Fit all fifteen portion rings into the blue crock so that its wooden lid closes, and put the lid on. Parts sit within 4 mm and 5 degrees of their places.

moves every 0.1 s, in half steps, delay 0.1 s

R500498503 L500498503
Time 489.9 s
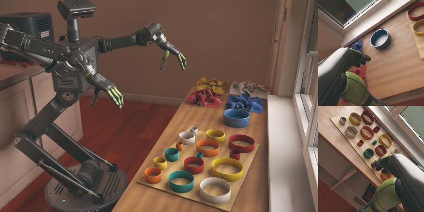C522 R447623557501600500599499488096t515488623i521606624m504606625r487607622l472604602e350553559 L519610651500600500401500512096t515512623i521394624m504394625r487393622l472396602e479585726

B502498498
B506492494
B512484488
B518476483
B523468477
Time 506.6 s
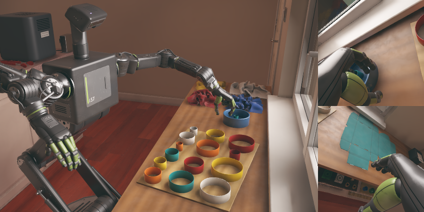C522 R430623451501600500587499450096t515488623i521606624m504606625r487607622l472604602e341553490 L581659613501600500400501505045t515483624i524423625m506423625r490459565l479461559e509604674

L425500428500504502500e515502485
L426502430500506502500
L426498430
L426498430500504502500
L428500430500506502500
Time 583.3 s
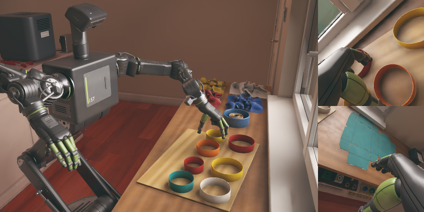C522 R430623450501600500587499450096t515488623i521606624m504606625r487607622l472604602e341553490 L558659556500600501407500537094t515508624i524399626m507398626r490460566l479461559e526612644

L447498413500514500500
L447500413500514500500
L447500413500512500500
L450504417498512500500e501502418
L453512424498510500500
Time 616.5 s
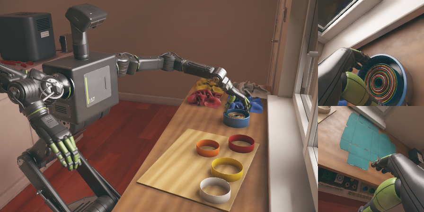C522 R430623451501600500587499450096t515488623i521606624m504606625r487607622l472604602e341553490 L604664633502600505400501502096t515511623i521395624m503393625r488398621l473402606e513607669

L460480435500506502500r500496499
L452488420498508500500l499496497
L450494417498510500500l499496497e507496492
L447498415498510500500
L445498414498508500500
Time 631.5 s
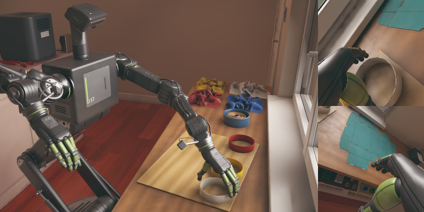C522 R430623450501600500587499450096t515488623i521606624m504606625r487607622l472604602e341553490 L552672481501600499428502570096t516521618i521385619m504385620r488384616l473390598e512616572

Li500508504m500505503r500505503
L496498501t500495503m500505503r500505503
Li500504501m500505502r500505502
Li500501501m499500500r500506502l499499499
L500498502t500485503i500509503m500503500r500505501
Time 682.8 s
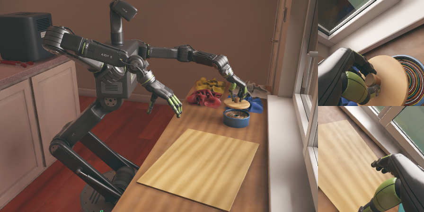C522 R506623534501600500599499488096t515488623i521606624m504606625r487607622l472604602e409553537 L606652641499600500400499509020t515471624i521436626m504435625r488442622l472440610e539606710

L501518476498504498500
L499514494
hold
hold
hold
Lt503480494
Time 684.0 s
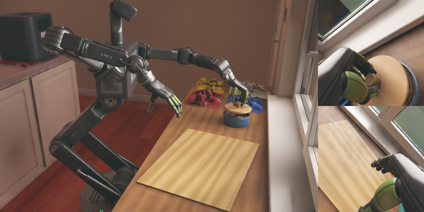C522 R506623535501600500599499488096t515488623i521606624m504606625r487607622l472604602e409553537 L606655636500600500401500512020t516472624i521436626m504436625r488442622l472440610e539608703

L486520485
L488520490500500498500
L494512497
L500508502
L500510502
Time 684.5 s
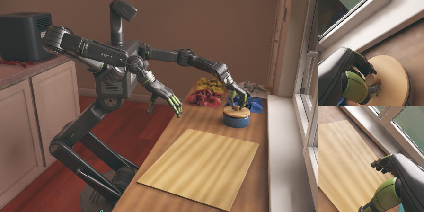C522 R506623535501600500599499488096t515488623i521606624m504606625r487607622l472604602e409553537 L604660633501600500401501512020t516472624i521436626m504436625r488442622l472440610e539610702

L498510502
L498506502
hold
L498500502
hold
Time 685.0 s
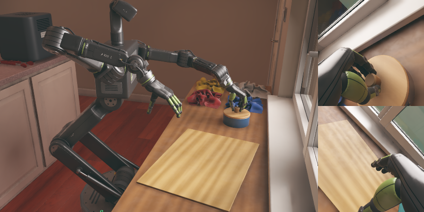C522 R506623535501600500599499488096t515488623i521606624m504606625r487607622l472604602e409553537 L605662633501600500401501512020t516472624i521436626m504436625r488442622l472440610e539612702

hold
Lt501489497i500507498m500503499
L498498502t500501500i500501500m500501500
Lt500502500i500498500m500498500r500498500l500498500
L500494502t500504500i500496500m500496500r500495500l500495500
L500472502t500509500i500489500m500489500r500483500l500486500
L500444502t500522500i500477499m500481500r500477500l500477501
L497420504t500525500i500474499m500476500r500473501l499472498e506456503
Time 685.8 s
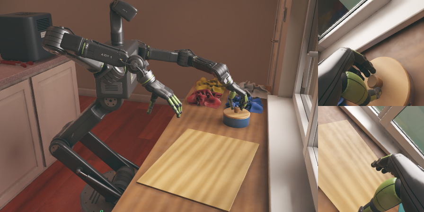C522 R506623535501600500599499488096t515488623i521606624m504606625r487607622l472604602e409553537 L605658633501600500401501512036t516479624i521428626m504428625r488431622l472430610e539611702

L495406503i500482499m500481500l500480497e506446501
L487400502t499509500r500487499l501489496
L475408503r500494499
L452438507
L439472509t500499500
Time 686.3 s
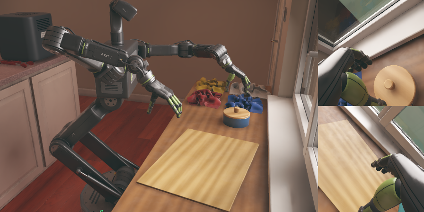C522 R506623535501600500599499488096t515488623i521606624m504606625r487607622l472604602e409553537 L600634634502600500401502512080t515501625i521406625m504406626r487406622l473407608e540598704

L458490506
L485496503
hold
hold
hold
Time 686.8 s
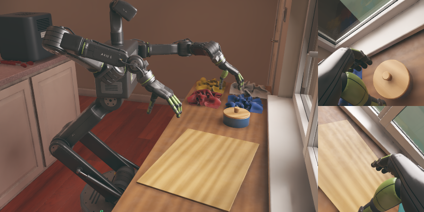C522 R506623535501600500599499488096t515488623i521606624m504606625r487607622l472604602e409553537 L593632634501600500401501512079t515500625i521406625m504406626r487405622l473407608e540597708

hold
hold
hold
hold
hold
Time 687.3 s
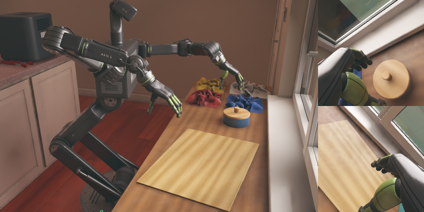C522 R506623535501600500599499488096t515488623i521606624m504606625r487607622l472604602e409553537 L593632634501600500401501512079t515500625i521406625m504406626r487405622l473407608e540597708

hold
hold
hold
hold
hold
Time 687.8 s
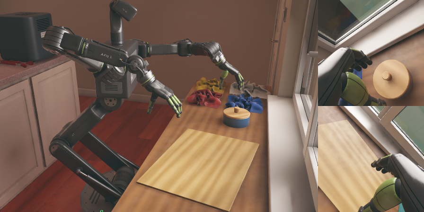C522 R506623535501600500599499488096t515488623i521606624m504606625r487607622l472604602e409553537 L593632634501600500401501512079t515500625i521406625m504406626r487405622l473407608e540597708

done
